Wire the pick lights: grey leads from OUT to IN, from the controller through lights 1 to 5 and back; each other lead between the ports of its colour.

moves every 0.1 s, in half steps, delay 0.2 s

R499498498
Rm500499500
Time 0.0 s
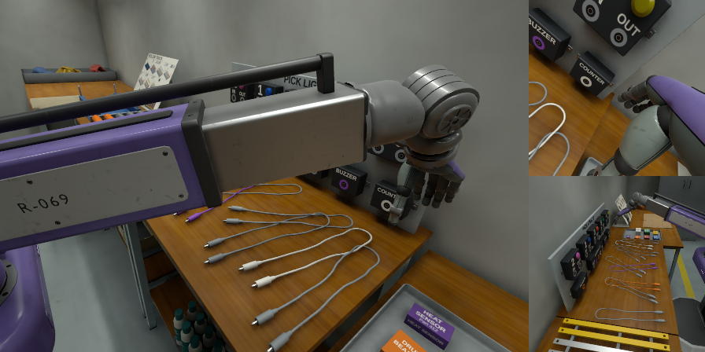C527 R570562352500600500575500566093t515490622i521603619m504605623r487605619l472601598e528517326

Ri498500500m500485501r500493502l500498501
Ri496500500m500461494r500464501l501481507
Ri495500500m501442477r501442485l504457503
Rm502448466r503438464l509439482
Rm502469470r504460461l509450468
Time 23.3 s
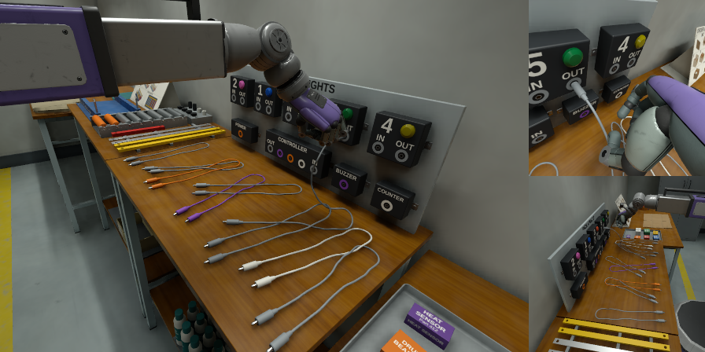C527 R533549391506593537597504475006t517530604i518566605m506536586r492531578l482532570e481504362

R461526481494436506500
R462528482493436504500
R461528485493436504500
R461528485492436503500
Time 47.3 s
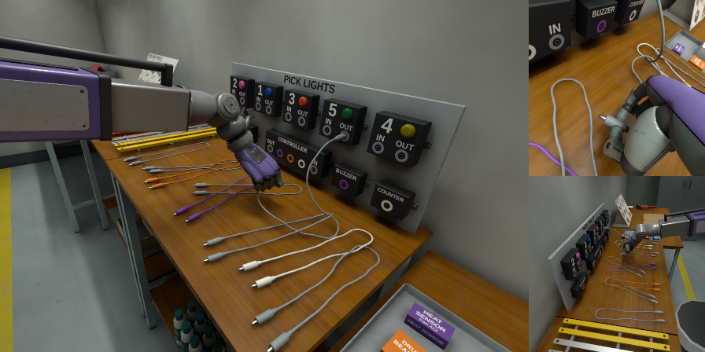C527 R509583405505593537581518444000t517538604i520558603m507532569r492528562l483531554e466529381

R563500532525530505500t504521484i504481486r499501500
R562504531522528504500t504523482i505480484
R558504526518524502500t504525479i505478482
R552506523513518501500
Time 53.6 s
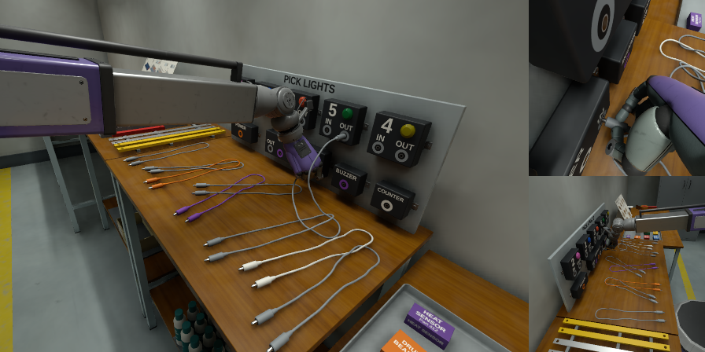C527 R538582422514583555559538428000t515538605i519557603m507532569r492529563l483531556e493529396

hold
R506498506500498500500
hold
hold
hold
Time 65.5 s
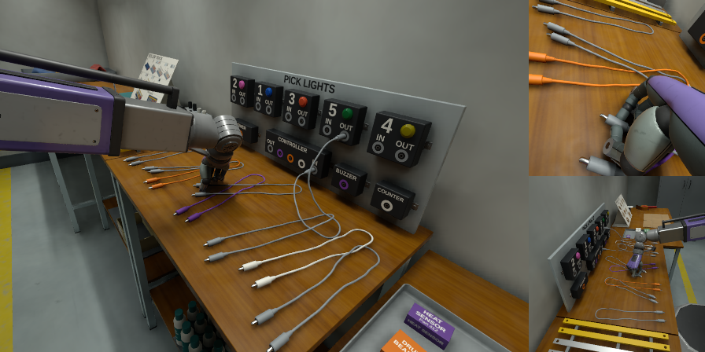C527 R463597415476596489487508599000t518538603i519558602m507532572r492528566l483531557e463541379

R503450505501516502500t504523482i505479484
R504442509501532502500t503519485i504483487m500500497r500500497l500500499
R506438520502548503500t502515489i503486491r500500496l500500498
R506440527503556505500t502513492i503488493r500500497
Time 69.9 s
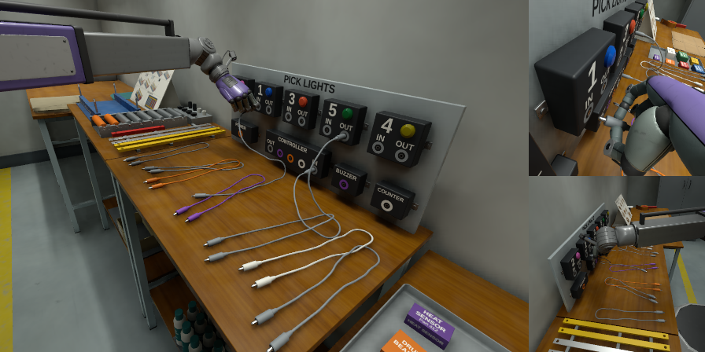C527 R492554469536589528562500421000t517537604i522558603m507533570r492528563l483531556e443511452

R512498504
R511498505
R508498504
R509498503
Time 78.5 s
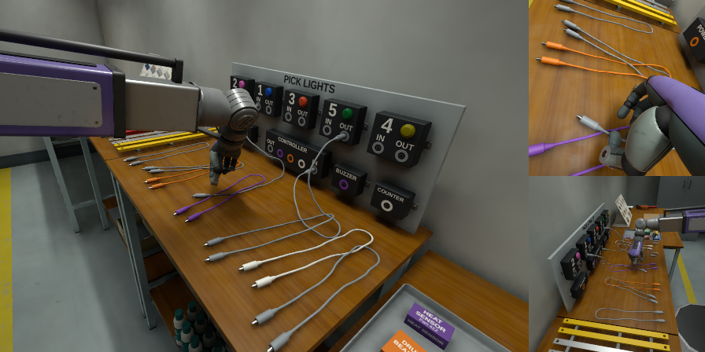C527 R473584403483597480479517596006t517530604i518566605m506536586r492532578l481533570e470528373

hold
R485510496502502503500t500502500i500499500
R470524491506504506500t500502499l501500500
R461538488508504509500t501507497i501493497m500499498r500499497l501499498
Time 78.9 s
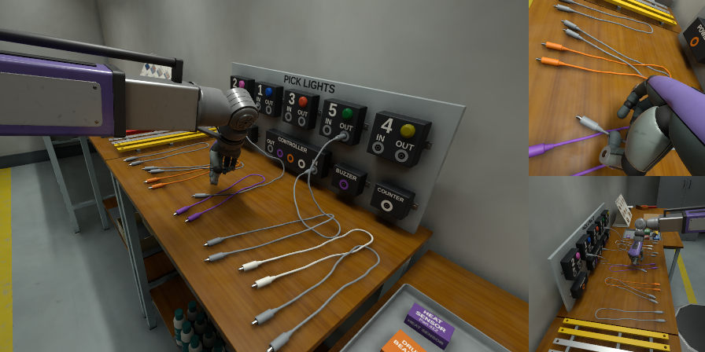C527 R472584403483596480479516596006t517530604i518566605m506536586r492532578l481533570e469528373

R461544488509504510500t500501500i500498500m500500501r500499500l501500501
R472544490507502507500t501504499i501495498m500499499r500499499l501500499
R484538494505502504500t500498501i500502501m500500501r500500501l500500502
R493530497
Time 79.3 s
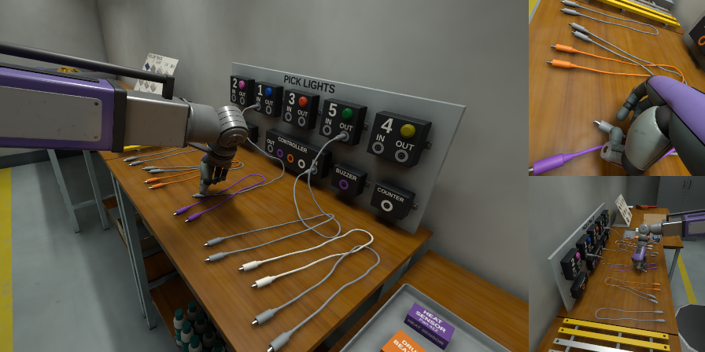C527 R465592401477596486481510598000t518534603i519562604m506536586r492531577l482532570e465537368

R497526499i499502501
R499514498
hold
Rt500503501i500499502
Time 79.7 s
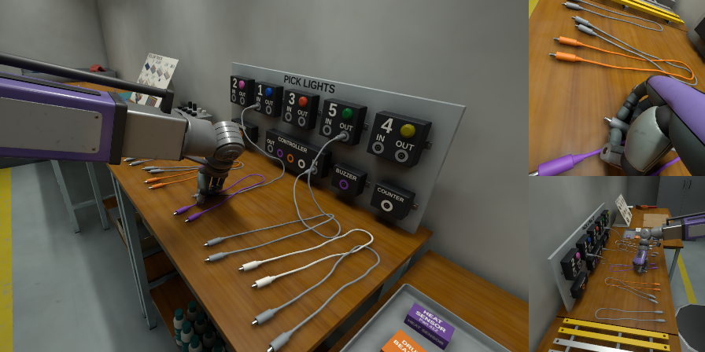C527 R464597402476596487482509598001t518533603i519561602m506536586r492531578l482532571e464541368

Rt500504501i500497502
Rt500505500
Rt500503500i500501502
R502506499t501511495i502492496m500500498r500500498l501500498
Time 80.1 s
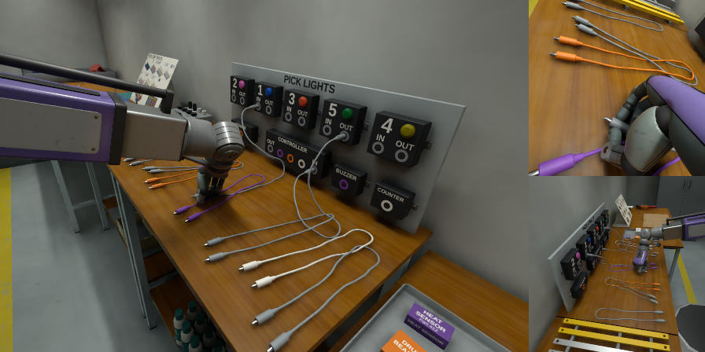C527 R464597401476596487482509598000t518534604i519559603m506536586r492531578l482532571e464541368

Rt502520487i504483488m500498496r500499496l502500497
Rt503527480i505477481m500498496l502499496
Rt503526481m500498496r500499496l502499496
Ri505479483m500498496r500499496l502499496
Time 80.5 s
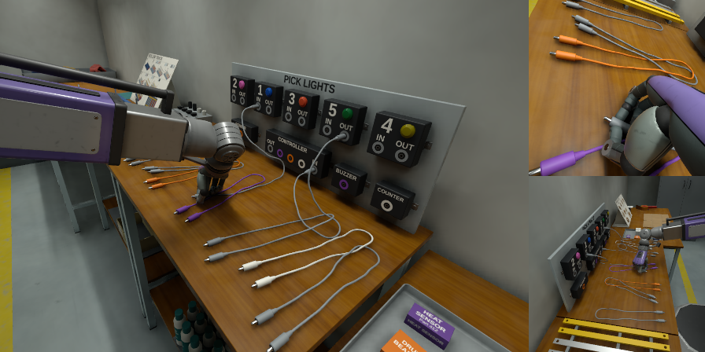C527 R464597401476596487482509598000t518537603i519557602m506534583r492531575l483531568e464541368

R500504500i505479483m500499496r500499496l501499496
Rm500499496r500499496l501499496
Rt503526480m500499496r500499496l501500496
Ri505478482m501499496r500499496
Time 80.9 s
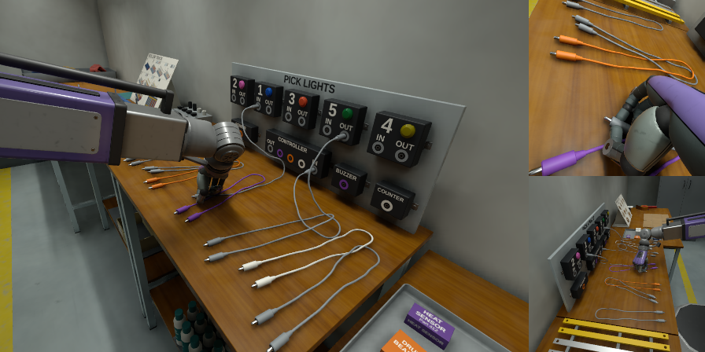C527 R464597401476596487482509598000t518537603i519557602m506533579r492529571l483530563e464541368

Rm501499496r500499496
Rt504526480m500499496r500499496l500500498
hold
Rm500500497r500500497l500501499
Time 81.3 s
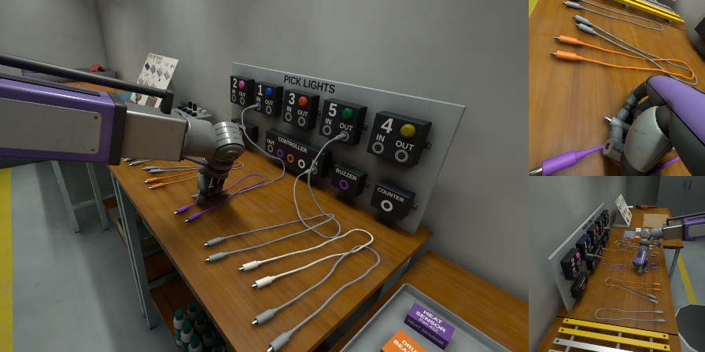C527 R464597401476596487482509598000t518537603i519557602m507532573r492528567l483530559e464541368

R500502500
R501486502
R502470503500502500500m500501498r499501497l500500499
R507456510498516501500t504525480i505479484
R508454516499532503500t503522484i504482487m500500498r499500497l500500498
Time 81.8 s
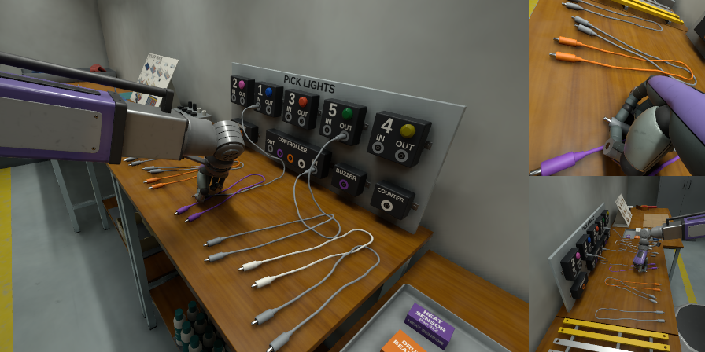C527 R464595402476596487482509598000t518537604i520557602m507532571r492528565l483531557e464539368

R516456528498548504500t502518488i503486491m500499498r500499497l501500498
R522464536498560504500t501514491i502489494
R525472541499566506500t502515489i503488492m499500500r500500499l501500500
R525478541501566504500t502518487i503485490m500501501l501500502
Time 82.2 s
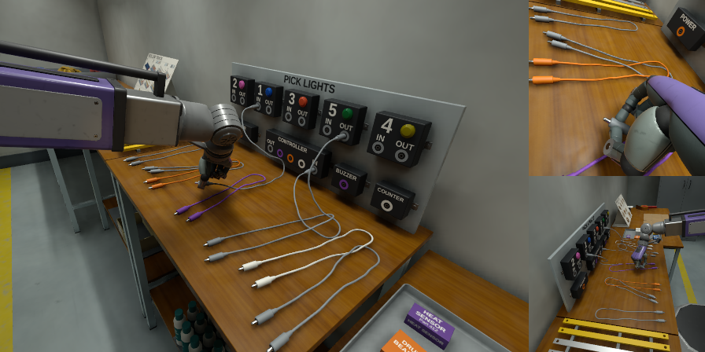C527 R467587407471595492510511599000t517537605i519557603m507532568r492528562l483531555e462532368

R525484541501566504500t504521485i504483487
R522488540501568504500t504523483i505481485
R523492538502568506500t504525480i505479482
R523492538503566505500t505527477i506478480
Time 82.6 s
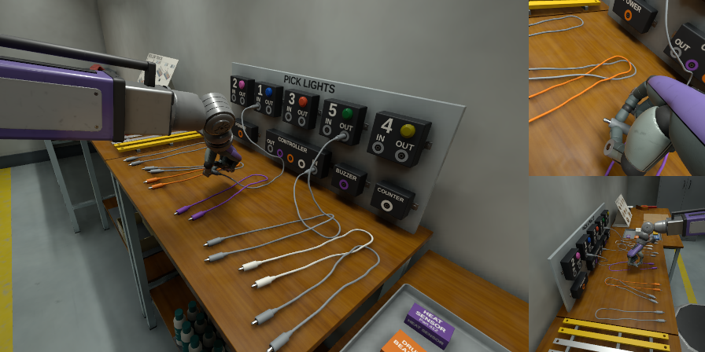C527 R471583416467594506551513585000t517537605i519557603m507532569r492528563l483531556e457529372

R523494538502566503500
R521494539504566502500
R520496537504566502500
R522496536505566504500
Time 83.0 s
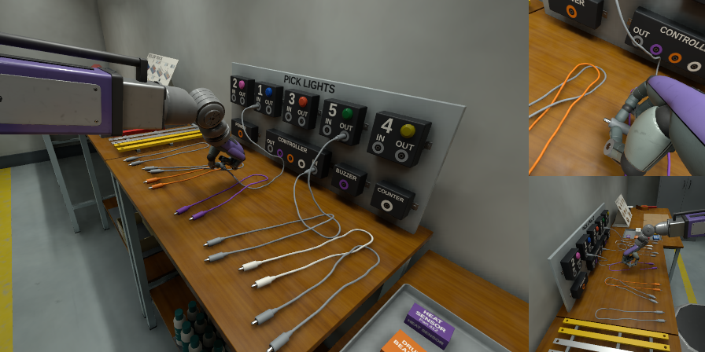C527 R476582424470593522582514555000t517537605i519557603m507532569r492528563l483531556e452529378

R523496538505568504500
R525496536506568501500
R525498536506568501500
R526498535506568501500
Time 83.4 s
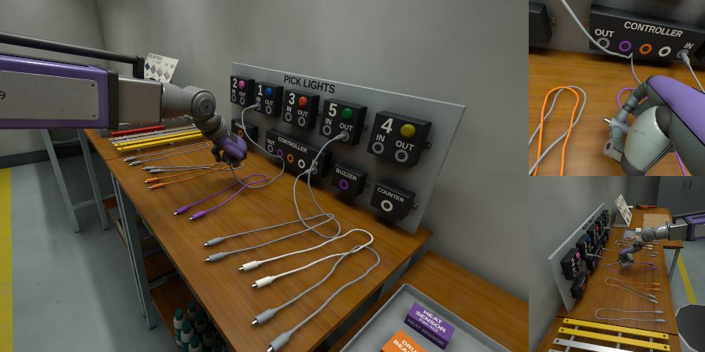C527 R481582432480591536598515515000t517537605i519557603m507532569r492528563l483531556e447529387

R527498537506568501500
R530498538507568500500
R533500538507568500500
R534502540507566500500
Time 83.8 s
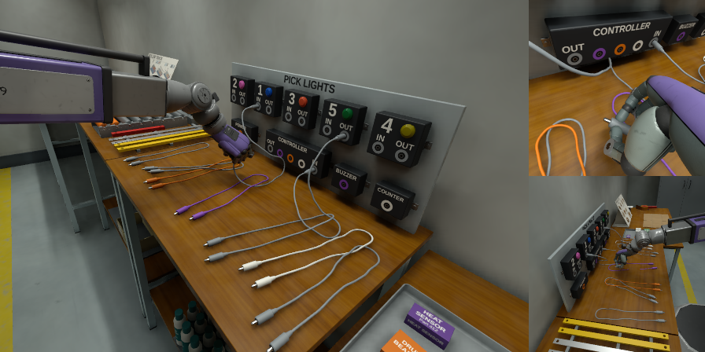C527 R486582439498590544595516472000t517537605i519557603m507532569r492528563l483531556e445530402

R536504539506562498500
R536504536506556498500
R534504533504548499500
R532502529503540498500
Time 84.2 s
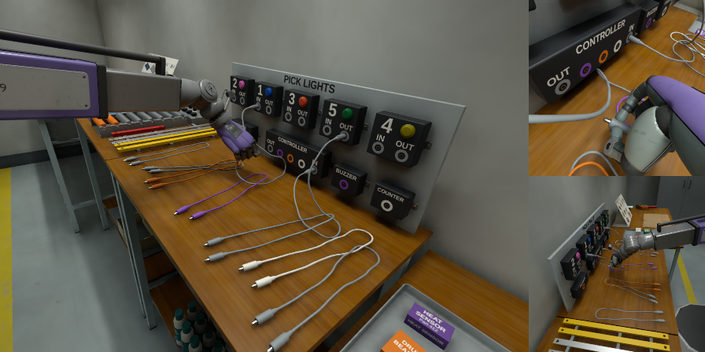C527 R494582447517588545576518437000t517537605i519557603m507532569r492528563l483531556e448531419

R530504523502524499500
R528502520t504524481i505480484
R518502512t503520485i504483488m500499499r500500498l500501499
R508498504t502516489i503487492
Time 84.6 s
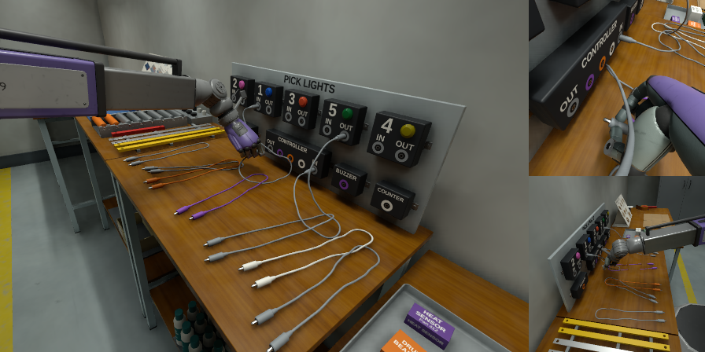C527 R500583453525587542563518425000t517537605i519557603m507532569r492528563l483531556e454533429

Rt502514491i502488493
Rr499500500l501500501
Rm500501501l501500502
hold
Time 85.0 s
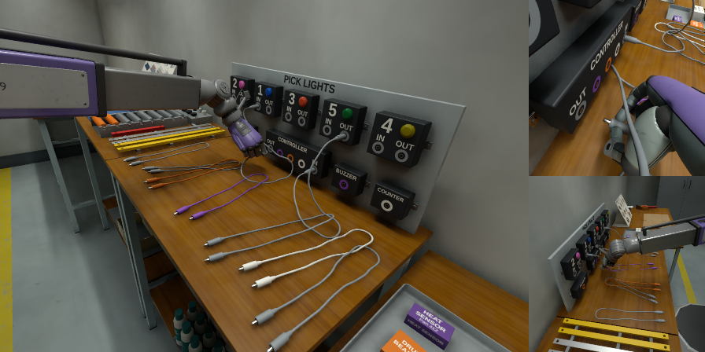C527 R501584453525587542563518425000t517537605i521557603m507532568r492528562l483531555e455533430

hold
R516500509506506494500
R530504519510512491500
R532504522509510492500
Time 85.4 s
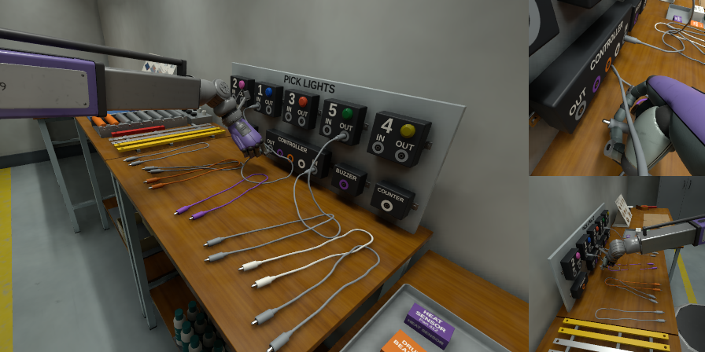C527 R502584454527586543563519424000t517537605i521557603m507532569r492528563l483531556e455533431

R523500516
R516496509
R511496505
R508498504
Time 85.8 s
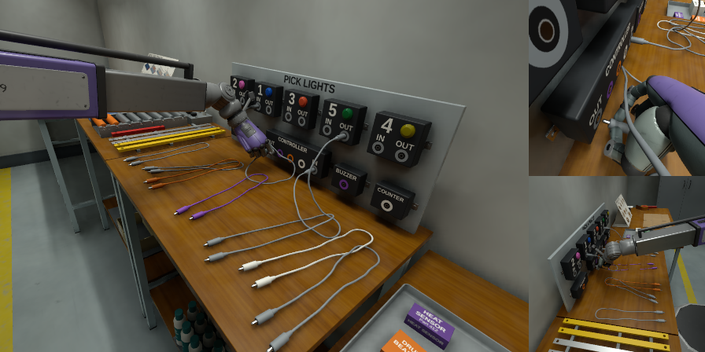C527 R507584458532584545560519422000t517537605i521557603m507532570r492528563l483531556e458535434

R507498503
Rt503516489i501487491r500501499
Rt504519487i502485489
Rt505522484i503483486
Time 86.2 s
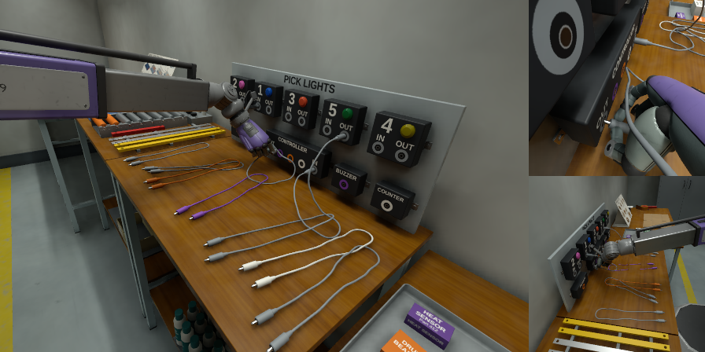C527 R508584459532584545560519422000t516537605i521557603m507532570r492528563l483531556e459535435

Rt505524482i504481485
R502498499t506526479i505479482
R503496501t506528477i506477480
R502490503
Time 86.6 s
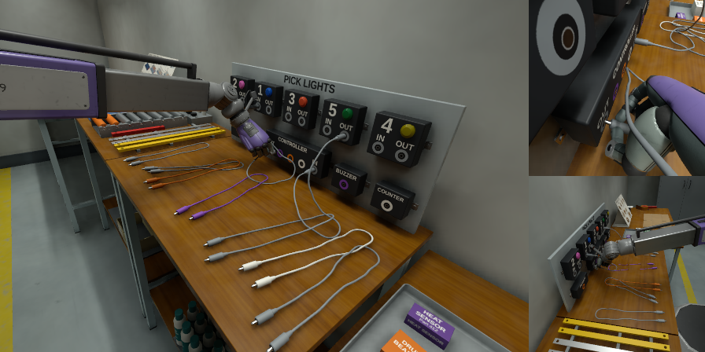C527 R508584459532583545560519422000t515537605i519557603m507532570r492529563l483531556e459535435

R503488505
R504490507
R508492509
R513494513
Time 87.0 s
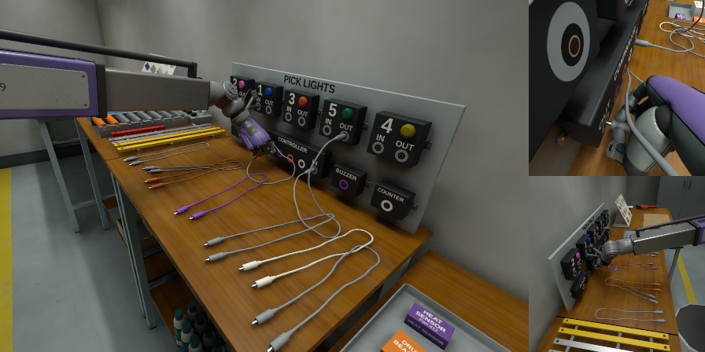C527 R509583459532584545560519422000t513538605i519557603m507532570r492529563l483531556e460534436

R515494514
R512496514
R511498512
hold
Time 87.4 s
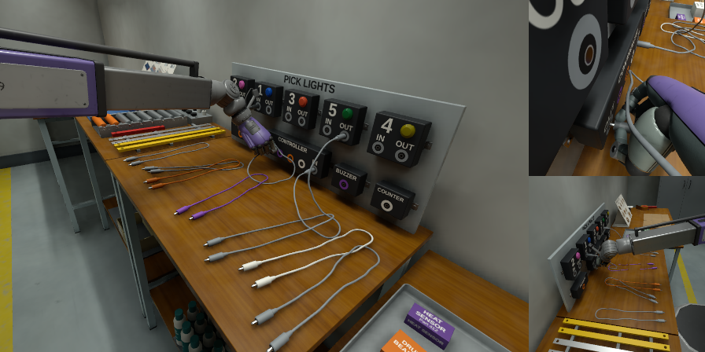C527 R510583460532584545559519422000t510539604i519557604m507532570r492529563l483531556e461534437

hold
hold
hold
hold
hold
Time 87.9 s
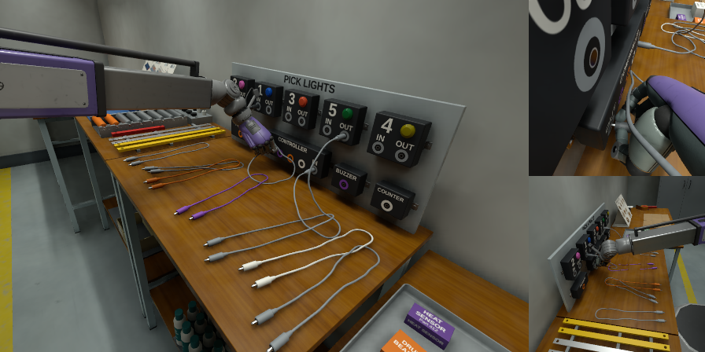C527 R510583460532583545559519422000t510539604i519557604m507532570r492529563l483531556e461534437

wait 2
R496500501
R483500490498498501500
R470502477494494506500
R460500466492490510500
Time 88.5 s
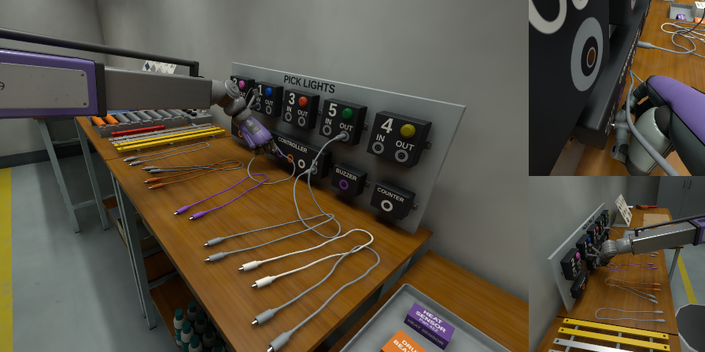C527 R509583460532583545560519422000t512538605i519557604m507532570r492529563l483531556e460534436

R462498465t509526478i506478480
R470498470498496504500t508522483i505481484m500500499r500500498l501500500
R482498481t507518487i504484488m500499498l500500499
Rt506514490i503487491m500499499
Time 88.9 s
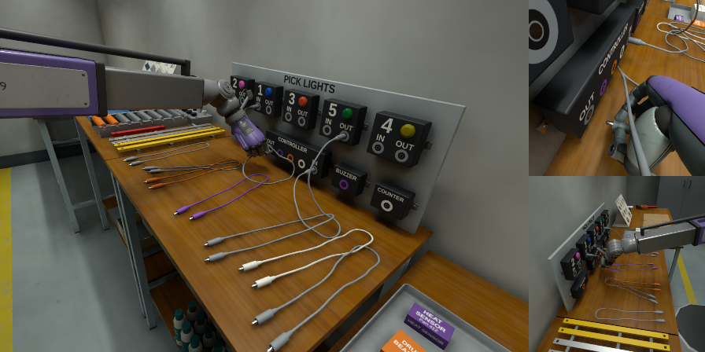C527 R502583454526586543562519424000t513538605i519557604m507532569r492529563l483531556e455533431

hold
Rm500501501l501500501
hold
R499498498
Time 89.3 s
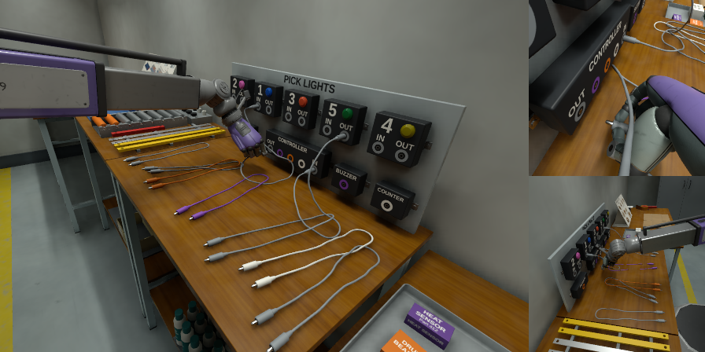C527 R501583453526586543563519424000t514537605i519557604m507532569r492529562l483531555e454533430

R509500506502502496500
R527504518508508490500
R532506522509508489500
R521504513
hold
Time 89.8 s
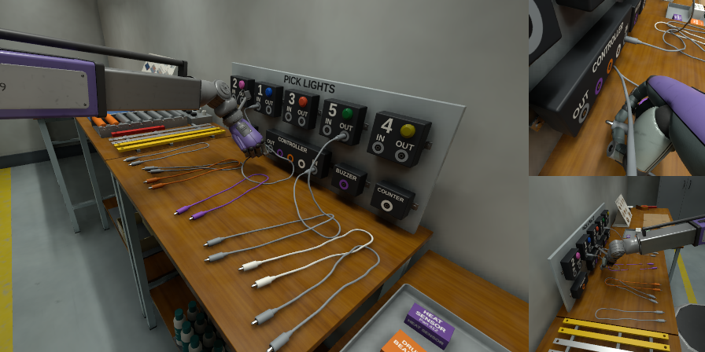C527 R504584456530584545561519423000t514537605i519557603m507532569r492529562l483531555e456535432

hold
hold
hold
R503496501500502500500
R508496504
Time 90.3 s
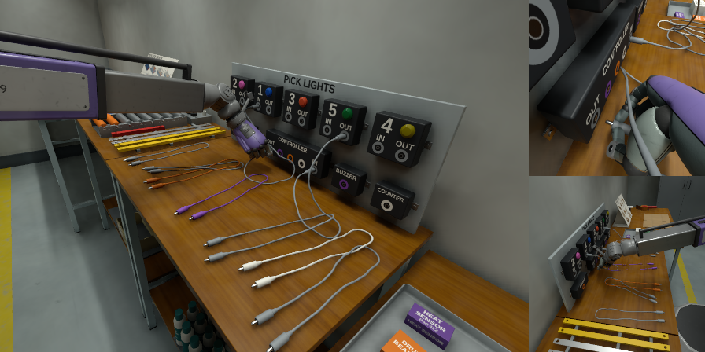C527 R506584457532583546561519423000t514537605i519557603m507532569r492529562l483531555e457535433

R509496506
R509498506
R508498504
R509498503
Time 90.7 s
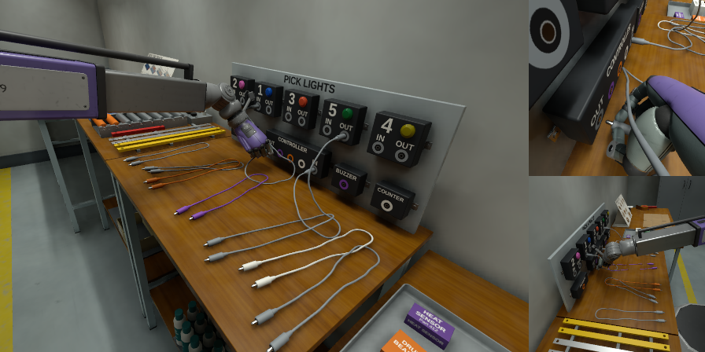C527 R507584458533583545560519422000t514537605i519557603m507532569r492529562l483531555e458535435

R509496503
R508494504
R506490506t506518489i503485490r499500500l501500502
R507490507t507520486i504483487
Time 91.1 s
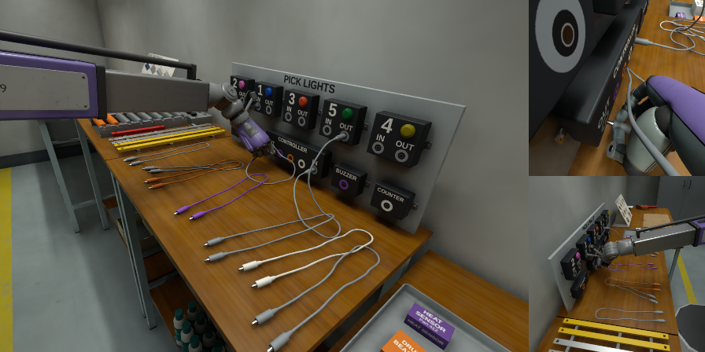C527 R509584459533583545560519422000t513537604i519557603m507532569r492529562l483531555e459535436

R508490509t508522484i505481485
R509492510t508524481i505479482
Rt508527479i506477480
Rt508528477i506477478
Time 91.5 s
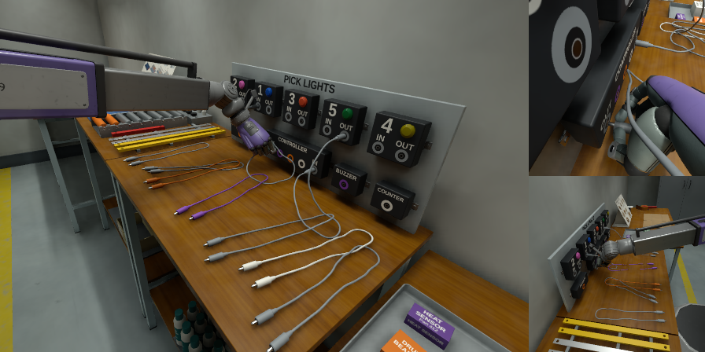C527 R509583460533583545560519422000t513538604i519557603m507533570r492529563l483531556e460534437

hold
hold
R503498501
R501498497i506477479l500500501
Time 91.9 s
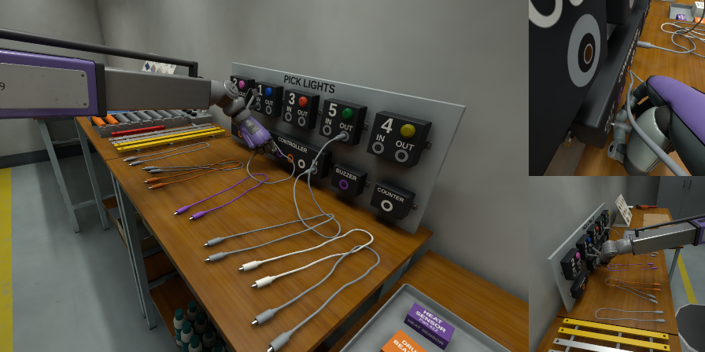C527 R509583460533583545560519422000t513538604i519557604m507533570r492529563l483531556e460534437

Rt507521484i504482485m499500504r500500503l501500503
Rt505508495i501494495m499501511r500501506l500500508
Rt504498499i499503500m499502510r499502512l500501511
Rt504496500i499505501m500502507r499502510l500501508
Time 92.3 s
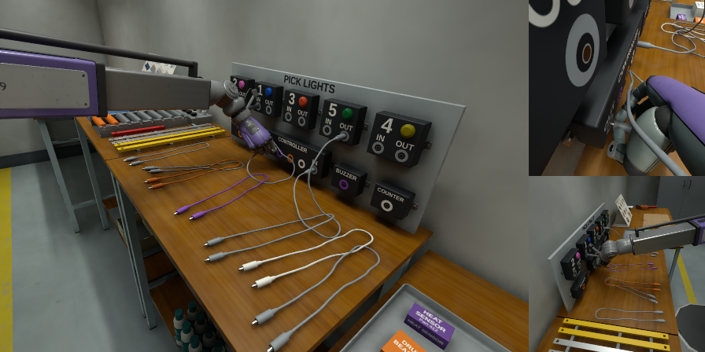C527 R509583460533583545560519422000t514538605i519557603m507532573r492529567l483531559e460534436

Rt504496500i499505502m500501503
Rt502496500m500501503r500501503l500501502
Rt501499500i500501501m500501503r500501502l500501502
Ri500499500m500501503l500501504
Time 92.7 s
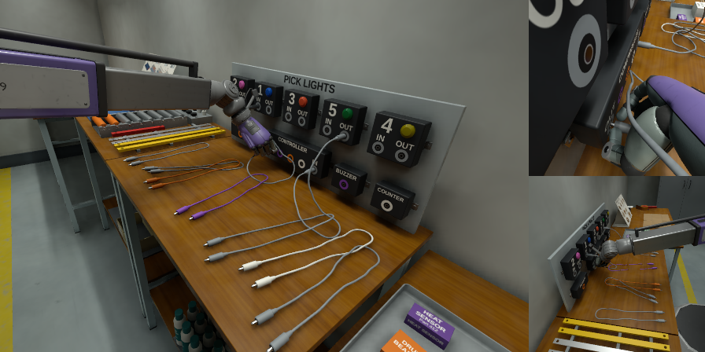C527 R510583460533583545560519422000t518533604i518562605m507534581r491531577l482532567e460534436

Rt499501500m500501503
R498498497m500501503l500500502
R492498491m500501503l500500501
R485500486l500500501
R480500482m499501502
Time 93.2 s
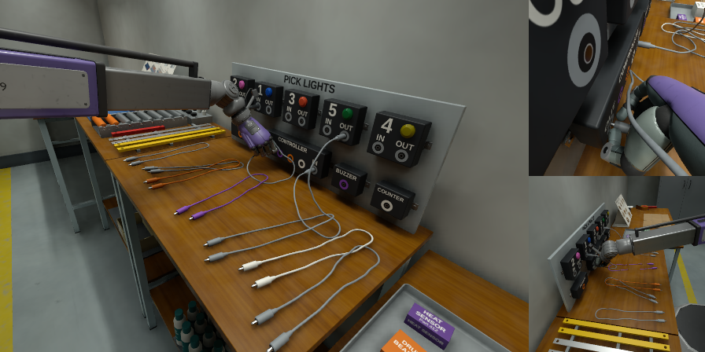C527 R509583460533583545560519422000t517534604i518562605m507536585r491532579l482532570e460534436

R480502482
R480502482
R483500482
R489498488
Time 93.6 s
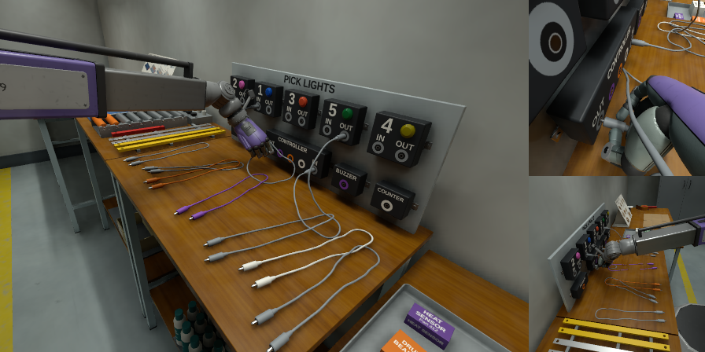C527 R506583457533583546560519422000t517534604i518562605m506536587r491532579l482532570e456534433

R496498493
hold
Rt500503500i500496499
Rt500505500i501495499
